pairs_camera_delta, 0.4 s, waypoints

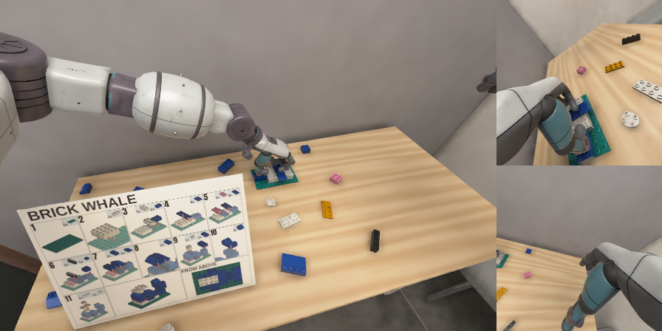R 485 -117 376, 0 69 72, 19 -71 68, 119, tips 21 -14 152, 30 130 154, 6 130 155. L 89 24 744, 1 69 73, -96 19 -18, 20, tips 24 -30 133, 26 -86 135, 9 -54 92. Base. Head 11 46. Camera 595, 0 -69 -72

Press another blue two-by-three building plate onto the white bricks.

R: position x=+0 y=+0 z=+1 | L: position x=+0 y=+14 z=+14 rotation rx=-0.1 ry=-0.1 rz=+0.1 grip=-1 thumb thumb_x=+1 thumb_y=+1 thumb_z=+1 index index_x=+0 index_y=+0 index_z=+0 middle middle_x=+0 middle_y=+0 middle_z=+0 | base forward=+0 left=+0 turn_left=+0.0 | head pan=-0.1 tilt=+0.1
